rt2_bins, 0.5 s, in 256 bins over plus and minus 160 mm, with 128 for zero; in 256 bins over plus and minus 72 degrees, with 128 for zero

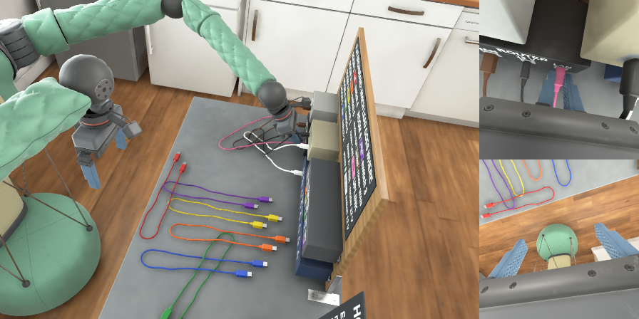R 618 -168 309, 0 0 -100, 0 -100 0, 110. L 1027 312 53, 57 3 -82, 5 -100 0, 14. Camera 968 -636 902, -10 68 -72, 97 23 8

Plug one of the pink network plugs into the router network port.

0 129 128 127 128 128 128 0 123 127 127 128 128 128 188
